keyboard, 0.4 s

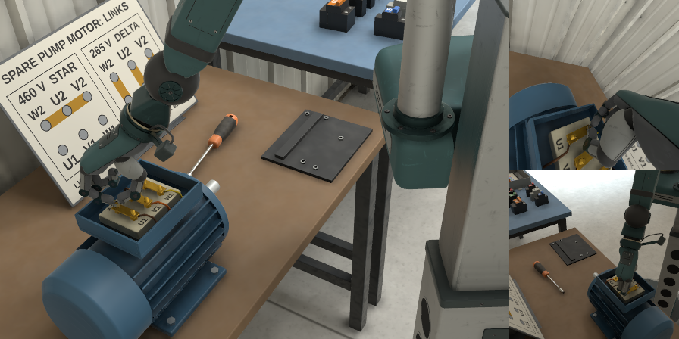R -257 660 729, -1 100 -4, -100 -1 0, 0, tips 17 35 106, 19 55 108, 7 44 65. Base. Camera 868, -4 64 77, 100 6 0

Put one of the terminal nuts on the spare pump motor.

> d1 k3 e5 thumb -1 -7 2 index -1 6 2
